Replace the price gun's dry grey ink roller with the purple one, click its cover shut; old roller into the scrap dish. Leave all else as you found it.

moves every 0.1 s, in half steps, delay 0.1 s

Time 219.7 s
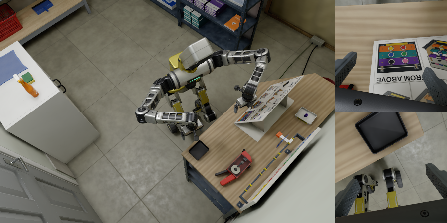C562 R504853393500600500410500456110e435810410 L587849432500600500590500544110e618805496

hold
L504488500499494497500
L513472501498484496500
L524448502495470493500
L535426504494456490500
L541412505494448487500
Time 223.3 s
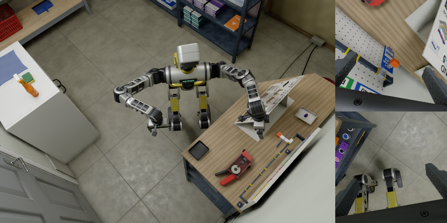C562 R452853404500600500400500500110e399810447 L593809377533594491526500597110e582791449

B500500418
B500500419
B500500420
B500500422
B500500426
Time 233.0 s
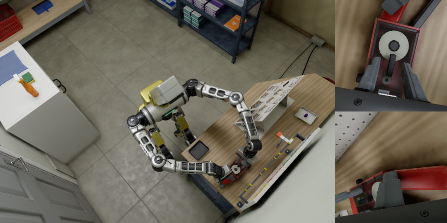C562 R562879330564576492428556459000e456833345 L574878350475594477432500574036e573822433

R499540502
R499542502
hold
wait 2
L504504498
L505506496
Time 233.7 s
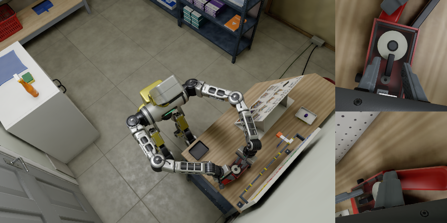C562 R562879330566574491430558458000e455834344 L574878350475594477432500574036e573822433

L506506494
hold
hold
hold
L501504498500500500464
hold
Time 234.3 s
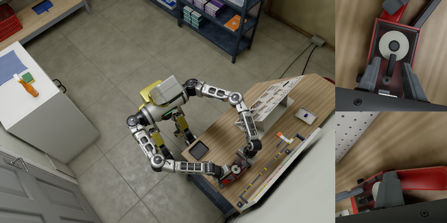C562 R562879330566574491430558458000e455834344 L574878350475594477432500574036e572822432

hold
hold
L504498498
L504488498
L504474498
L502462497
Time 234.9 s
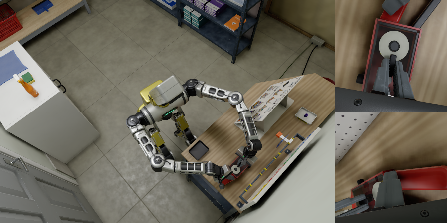C562 R562879330566574491430558458000e455834344 L574878350475594477432500573009e573822432

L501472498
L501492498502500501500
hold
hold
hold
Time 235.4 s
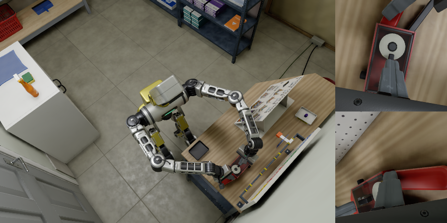C562 R562879330566574491430558458000e455834345 L574872350475594477432500573000e572819432

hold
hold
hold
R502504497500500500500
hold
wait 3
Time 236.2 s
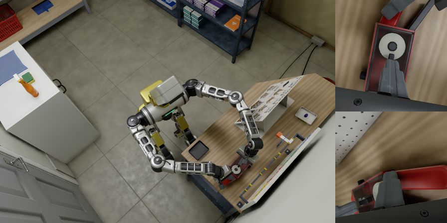C562 R563879330567574491430558458000e455834344 L574872349475594477432500573000e572820432

L500502500500500500536
hold
hold
hold
L501506498
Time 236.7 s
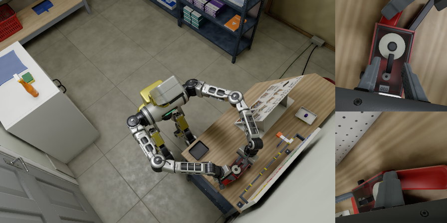C562 R563879330567574491430558458000e455834344 L574872349475594477432500573036e572819432

L500516500500498500500
L500526500
L502530501500498500500
L502524501500498500500
hold
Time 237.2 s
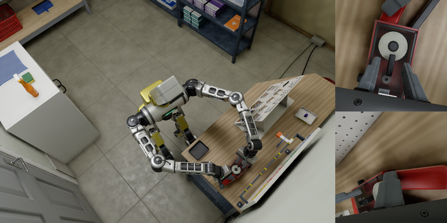C562 R563879330567574491430558458000e455834344 L574877350475594477431500573036e573821433

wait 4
L500500500
L499500502
hold
L500500500
hold
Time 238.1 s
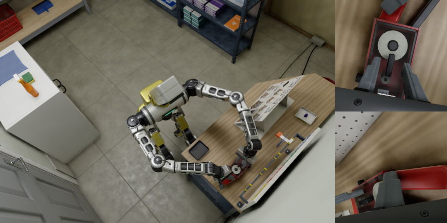C562 R563879330567574491430558458000e455834344 L574878350476594477431500572036e573822433

hold
L501500498
L502502497500500500464
L501502498
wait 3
L500494500
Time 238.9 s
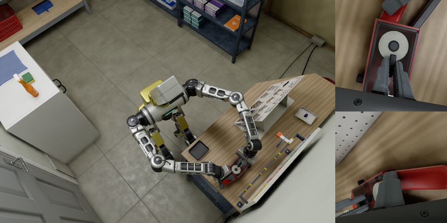C562 R563879330567574491430558458000e455834344 L574878350476594477431500572009e573822433

L500486500
L500480500
L501478498
L501480498
L500482500
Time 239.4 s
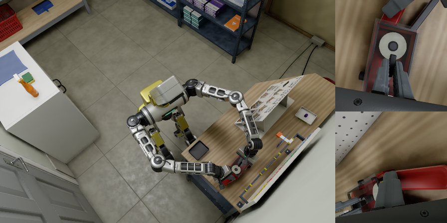C562 R563879330567574491430558458000e455834344 L574873349476594477431500572009e572820433

L500488500
hold
hold
hold
R499490502 L490500513
R497472501 L477500528
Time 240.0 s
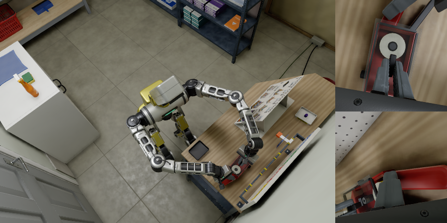C562 R563879330567574491430558458000e455834344 L574871350476594477431500572009e572819433

R494444494 L466500547
R485434486 L453502561
R466444466 L448506565e521484568
R448462451 L450512561e516490560
R441474442 L466532543e512504539
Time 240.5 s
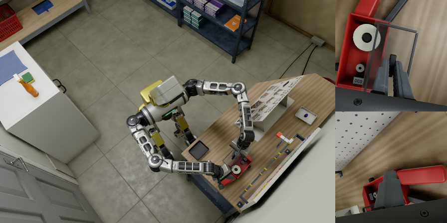C562 R559867327566574491430558458000e451828343 L565872362476594476431501572009e578816447

R445476447 L482550522e509516517
R458480457 L493550508e505516503
R470488471 L498542503e504514498
R486494485 L500528500e502510497
L500518500
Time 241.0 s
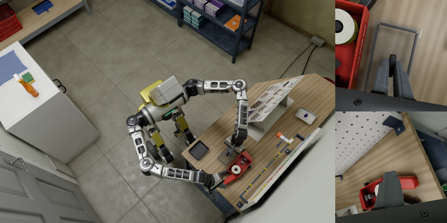C562 R546861314566574491430558458000e441827339 L560882368476594477431500572009e580819452

L500508500
hold
hold
L500500500500500500527
hold
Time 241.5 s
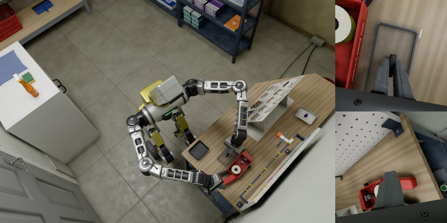C562 R546861314566574491430558458000e440827338 L560885368476594477431500572009e580820452

hold
hold
L500488500
L500468500
L512452491
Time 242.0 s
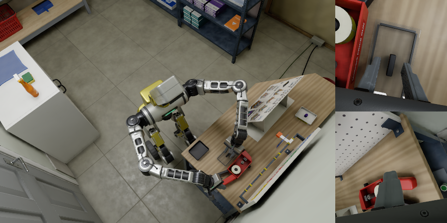C562 R546861314566574491430558458000e440827338 L560883368476594477431500572036e580819452

L535446476504500498500
R500500500 L558458460506500494500
L576480449507500492500
L575498451506500494500
L560504461505500496500
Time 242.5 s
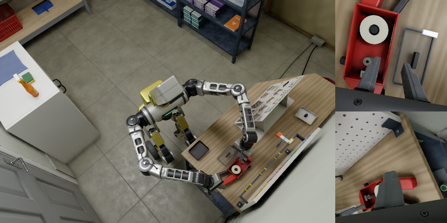C562 R546861314566574491430558458000e440827338 L573873359479596480431500572036e577817444

L538504474503500495500
hold
L504500498
hold
hold
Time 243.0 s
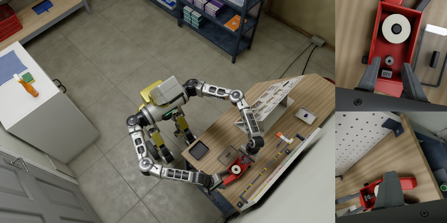C562 R546861314566574491430558458000e440827338 L580874355481597482431500572036e573819435

L500514500
L500528500
L500536500
L500534500e502508501
L502532501e501506498
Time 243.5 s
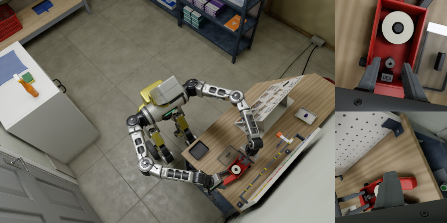C562 R546861314566574491430558458000e440827338 L579879355482597482431500572036e574821435

L500528500
L500518500
hold
hold
hold
L500500500500500500464
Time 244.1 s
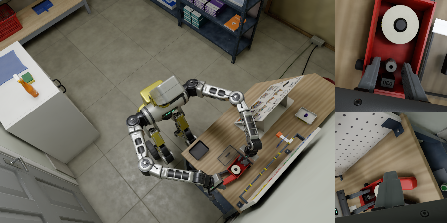C562 R546861314566574491430558458000e440827338 L580884355482597482431500572036e574823435

hold
hold
hold
L500490500
L500474500
